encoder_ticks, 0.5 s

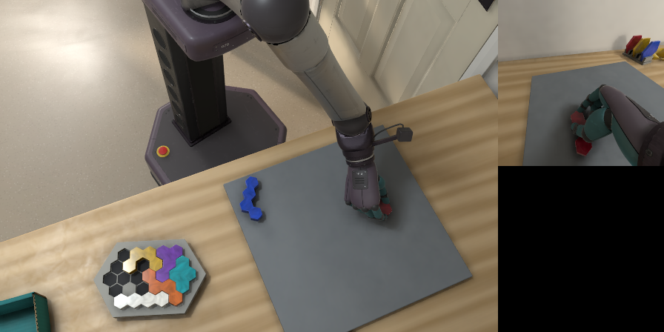R joints 13 60 27 105 42 -43 6, 630 62 28, 42 35 -84, 64 -77 0, 12, tips 15 26 124, 16 63 126, 7 44 66, -10 41 58, -21 40 53. Torso joints 730. Base. Camera 740 -391 1049, -33 24 -91, 59 81 0
2193,2731,2359,3242,2522,1553,2119,12,15,26,124,16,63,126,7,44,66,-10,41,58,-21,40,53,730,0,0,2048

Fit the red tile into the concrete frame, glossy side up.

2197,2630,2362,3284,2622,1579,2081,0,16,45,119,18,45,120,7,44,63,-10,42,56,-21,41,52,730,0,0,2048
